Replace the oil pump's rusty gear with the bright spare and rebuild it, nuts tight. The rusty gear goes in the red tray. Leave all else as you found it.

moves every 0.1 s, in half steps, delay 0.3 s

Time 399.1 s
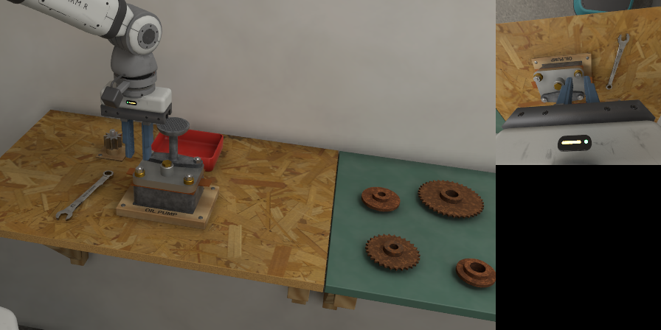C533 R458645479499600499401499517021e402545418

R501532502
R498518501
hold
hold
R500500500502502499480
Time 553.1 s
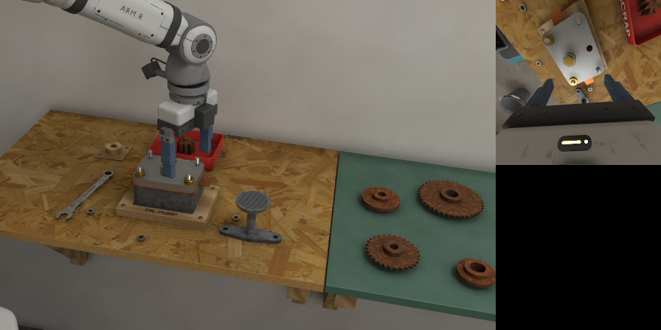C533 R485647477499600500567501574087e418550425

R585498454498596501500
R576508458500588500500
R556518470499566498500
R529528486499534498500
R507528496
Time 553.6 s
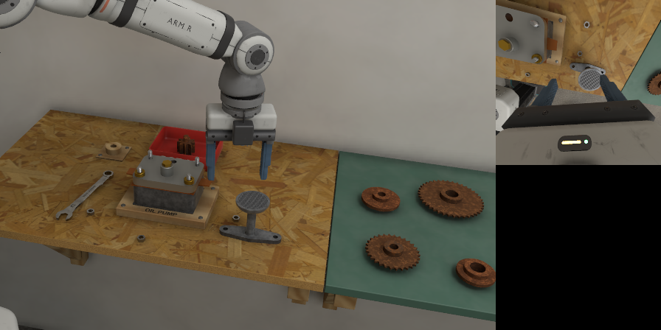C533 R506647465498600500600502497080e430555424

hold
hold
hold
R501500502
hold
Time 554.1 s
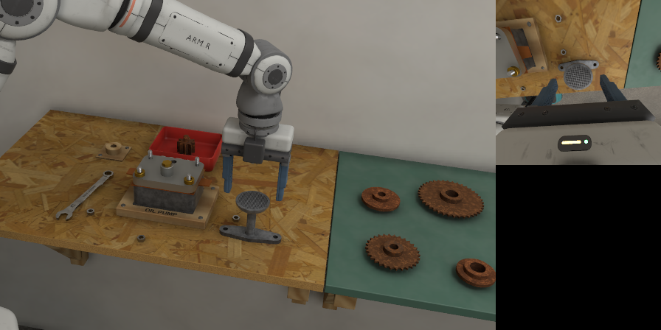C533 R510651463499600500598501482080e433556424

R500502500
R499512498
R499524498
R500530500
R500530500
R500518500
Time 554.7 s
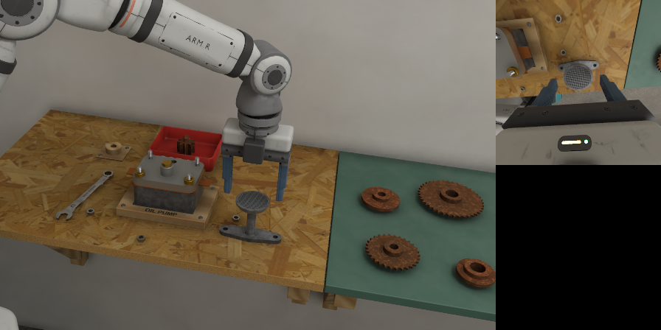C533 R510653463499600500598501482080e434557425

hold
hold
R500500500500500500468
R500500500
hold
hold
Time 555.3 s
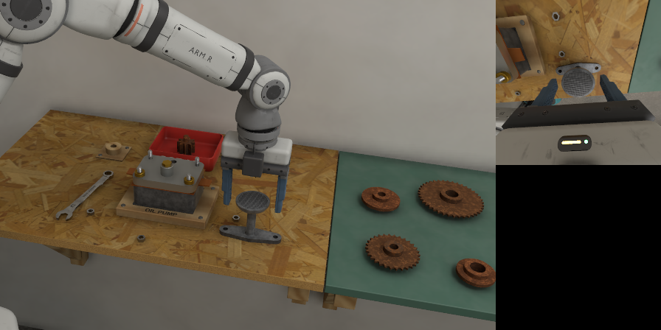C533 R510658463499600499598501482080e435558426

hold
hold
hold
hold
R500484500
